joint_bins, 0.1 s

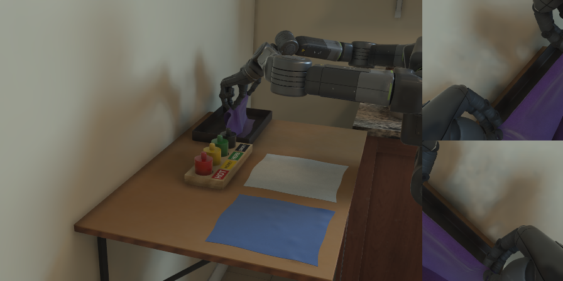R joints 77 44 -69 88 -124 62 -148, 623 -225 1015, 12 1 -99, 97 20 12, 0, tips 15 42 122, 23 56 125, 6 56 124, -10 43 56, -22 42 51. L joints 95 10 -95 76 55 -64 64, 611 -39 1017, 12 1 -99, -97 20 -12, 0, tips 17 -42 123, 24 -56 126, 5 -55 124, -10 -43 56, -22 -42 51. Torso joints 321. Base. Camera 29 1500 1531, 37 -86 -36, -92 -40 1

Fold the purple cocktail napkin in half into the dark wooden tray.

129 130 128 132 131 132 129 0 128 128 128 128 128 128 128 128 128 128 128 128 128 128 128 128 129 129 132 129 125 130 0 128 128 128 128 128 128 128 128 128 128 128 128 128 128 128 128 128 128 128
